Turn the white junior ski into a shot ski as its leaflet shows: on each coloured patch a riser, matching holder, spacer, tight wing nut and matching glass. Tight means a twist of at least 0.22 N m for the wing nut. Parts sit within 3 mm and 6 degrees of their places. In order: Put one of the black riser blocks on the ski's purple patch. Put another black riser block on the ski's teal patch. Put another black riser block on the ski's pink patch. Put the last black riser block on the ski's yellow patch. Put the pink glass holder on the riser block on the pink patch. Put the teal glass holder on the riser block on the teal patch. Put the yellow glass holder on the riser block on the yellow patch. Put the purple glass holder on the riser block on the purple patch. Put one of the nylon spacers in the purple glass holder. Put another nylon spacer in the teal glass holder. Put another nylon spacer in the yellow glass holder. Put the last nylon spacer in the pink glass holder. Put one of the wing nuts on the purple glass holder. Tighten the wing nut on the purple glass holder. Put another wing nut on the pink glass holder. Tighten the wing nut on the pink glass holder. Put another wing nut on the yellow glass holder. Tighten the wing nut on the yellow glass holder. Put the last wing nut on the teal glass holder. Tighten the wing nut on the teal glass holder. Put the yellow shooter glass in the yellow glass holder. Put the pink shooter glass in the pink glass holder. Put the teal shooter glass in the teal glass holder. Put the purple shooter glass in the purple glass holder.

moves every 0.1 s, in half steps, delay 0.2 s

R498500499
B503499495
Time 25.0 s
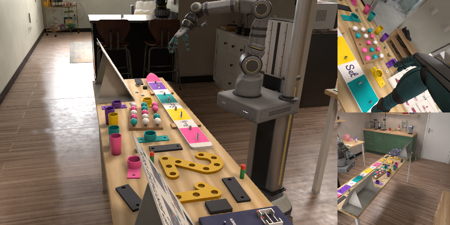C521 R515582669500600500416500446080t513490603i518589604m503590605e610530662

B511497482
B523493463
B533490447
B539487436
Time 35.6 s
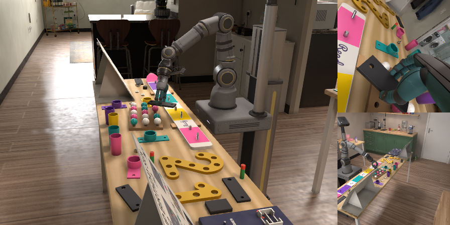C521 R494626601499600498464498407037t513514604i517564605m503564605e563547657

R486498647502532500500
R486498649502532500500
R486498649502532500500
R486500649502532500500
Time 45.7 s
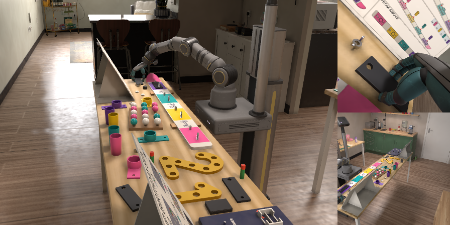C521 R455646753499600500402499480038t513512605i518562605m503562605e529583702

R498428498500500498500
R498422500
R498424500
R500444500500500498500
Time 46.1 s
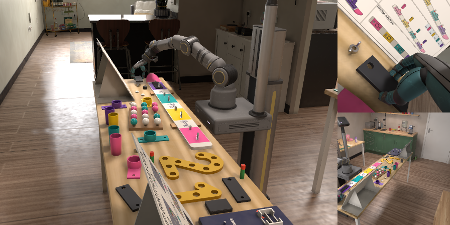C521 R455641753499600500402499480037t513512604i517562605m503562605e530582701

R500466498
hold
hold
R500498500
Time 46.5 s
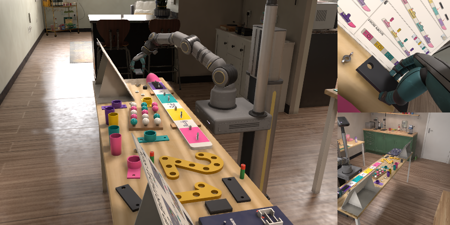C521 R455630753500600500402500480037t513512604i517562605m503562605e530581701

hold
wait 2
B500506500
B500518500
B500532500
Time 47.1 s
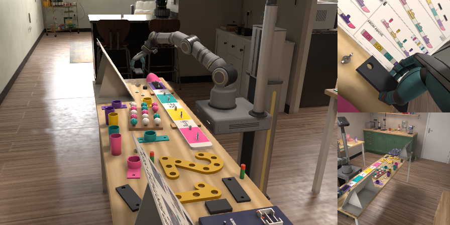C521 R455630753500600500402500480037t513512604i517562605m503562605e530581701

B501544499
B501554499
B501562500
B500567500
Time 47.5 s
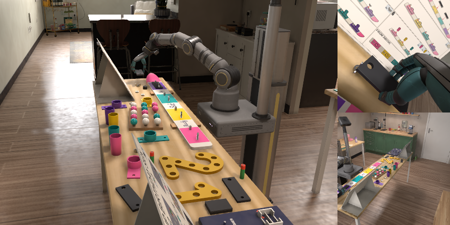C521 R458630743500600500402500480037t513512604i517562605m503562605e533581690

B501570500
Rt500516498 B501569499
B501566499
B500560499
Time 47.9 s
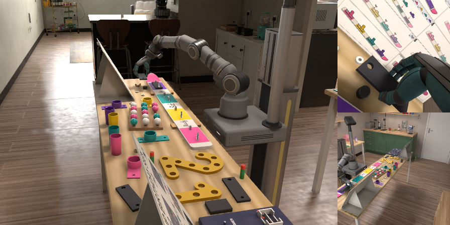C521 R464630718500600500402500480037t513512604i517562605m503562605e539581666

B500551500
B500540500
B500527500
B500514500
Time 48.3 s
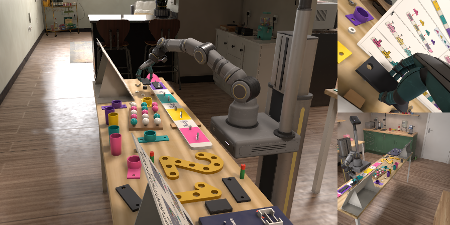C521 R470630694500600500402500480037t512512605i517561605m503562605e545581642

hold
hold
hold
hold
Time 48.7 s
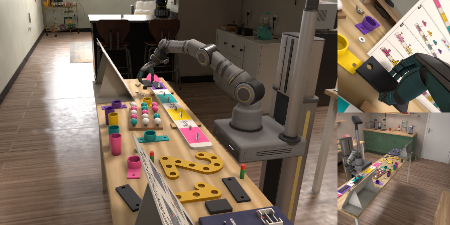C521 R472630687500600500402500480037t512512605i517561605m503562605e546581635

R508496494500528500500
R517496487500556500500
R525494483500578500500
R531496481500586500500
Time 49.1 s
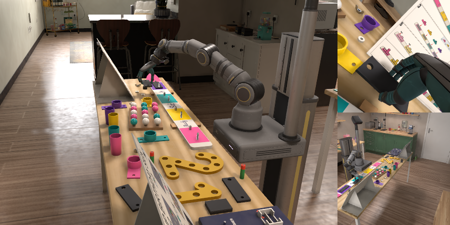C521 R472630687500600500402500482037t512512605i517561605m503562605e546580635

R531496481500588500500
R531498481502588500500
R529498481502588500500
R527498481502588500500
